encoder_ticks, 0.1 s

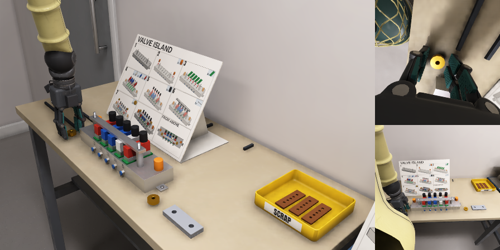R joints 144 -5 18 127 -22 -19 -44, 556 -64 22, -1 0 -100, 99 -14 -1, 44. Torso joints 605. Camera 17 -1045 570, 66 60 -45, 67 -74 0
3681,1994,2252,3490,1800,1834,1548,44,605

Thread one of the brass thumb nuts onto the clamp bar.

3681,1994,2253,3488,1800,1833,1548,4,605
